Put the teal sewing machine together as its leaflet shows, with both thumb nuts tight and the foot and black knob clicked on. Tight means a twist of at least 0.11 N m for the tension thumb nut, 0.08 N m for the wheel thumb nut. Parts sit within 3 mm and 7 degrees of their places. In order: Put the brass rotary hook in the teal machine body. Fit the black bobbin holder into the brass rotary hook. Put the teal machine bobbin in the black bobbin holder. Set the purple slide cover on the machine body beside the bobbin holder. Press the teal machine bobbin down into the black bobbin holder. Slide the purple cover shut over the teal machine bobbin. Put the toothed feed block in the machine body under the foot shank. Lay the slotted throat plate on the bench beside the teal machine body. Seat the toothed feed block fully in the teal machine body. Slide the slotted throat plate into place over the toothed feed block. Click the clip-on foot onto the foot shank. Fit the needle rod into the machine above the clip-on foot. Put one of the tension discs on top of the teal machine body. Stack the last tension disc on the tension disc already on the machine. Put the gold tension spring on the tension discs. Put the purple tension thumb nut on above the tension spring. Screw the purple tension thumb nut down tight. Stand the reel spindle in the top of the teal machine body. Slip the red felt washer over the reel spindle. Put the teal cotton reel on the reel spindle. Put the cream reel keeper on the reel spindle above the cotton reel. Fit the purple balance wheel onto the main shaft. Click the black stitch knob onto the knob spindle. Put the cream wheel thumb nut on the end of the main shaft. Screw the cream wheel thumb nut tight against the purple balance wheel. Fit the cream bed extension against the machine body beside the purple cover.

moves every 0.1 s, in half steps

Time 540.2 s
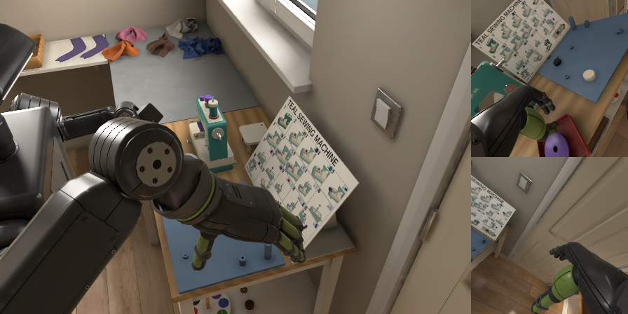C540 R500604327499600500596500530096t515488623i521606624m504606625r487607622l472604602e435587265 L439716493500600500401500513022t515472625i523435625m506435625r490460566l479461560e342675484

L503528503500498502500
L503536503
L502538502
L500532500
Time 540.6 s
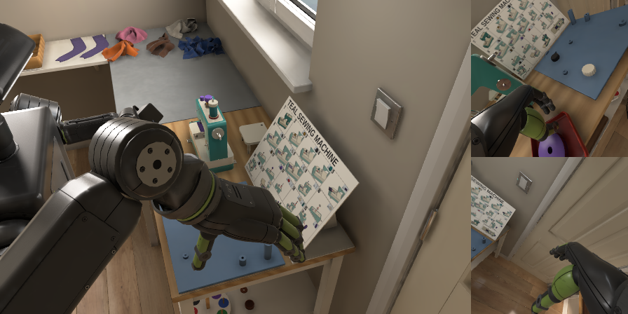C540 R500604327499600500596500530096t515488623i521606624m504606625r487607622l472604602e435587265 L439722494499600499401499512022t515472625i523435625m506435625r490460566l479461560e343677482

L500522500
L500510500
hold
hold
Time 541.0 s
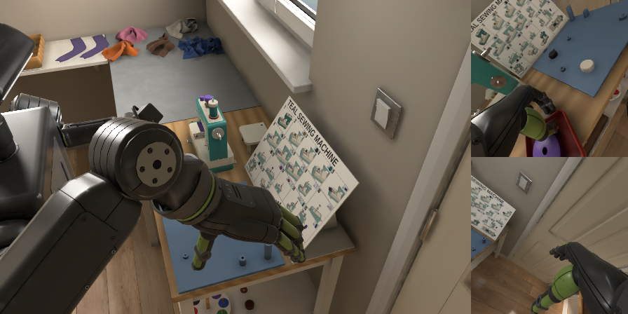C540 R500604327499600500596500530096t515488623i521606624m504606625r487607622l472604602e435587265 L439727494499600500401500512022t515472625i523435625m506435625r490460566l479461560e343678481

Lt500494500i500505500m500505500
hold
Lt500494500i500505500
Lt500494500i500506500m500505500
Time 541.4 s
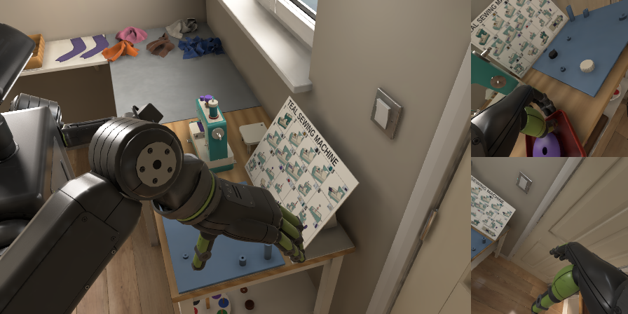C540 R500604327499600500596500530096t515488623i521606624m504606625r487607622l472604602e435587265 L439727494499600500401500512011t515466625i523440626m506440625r490460566l479461560e343678481

Lt500495500i500505500m500505500
Lt500495500i500506500m500505500
Lt500494500i500506500m500505500
Lm500505500
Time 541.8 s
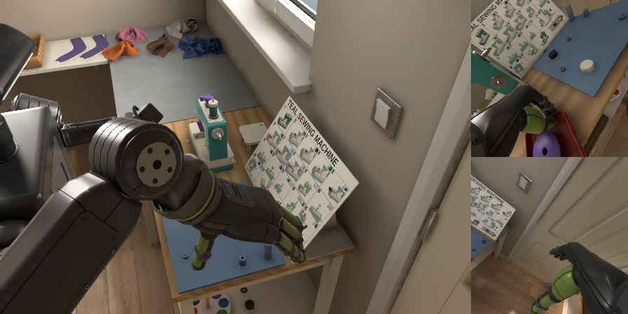C540 R500604327499600500596500530096t515488623i521606624m504606625r487607622l472604602e435587265 L439727494500600500401500512001t515461625i524445626m506445625r490460566l479461560e343678481

Lt500498499i500503499m500503500
Lt500493497i499504498m500502498r500500499
Lt501488495i499505497m500503497r500500497l500500498
Lt501485495i498506497m500504497l501500497
